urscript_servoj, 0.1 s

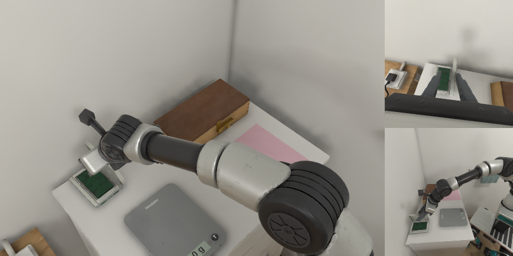R joints -50 50 9 62 -18 33 17, 500 637 111, 40 44 -80, 75 -67 0, 46. Torso joints 147. Camera -47 371 874, 65 3 -76, 4 -100 0
servoj([-0.8698, 0.8687, 0.1492, 1.0787, -0.3078, 0.5818, 0.2913])
rq_move(163)
set_torso([0.147])

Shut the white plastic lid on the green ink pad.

servoj([-0.9310, 0.9007, 0.1157, 1.0771, -0.3211, 0.5539, 0.3555])
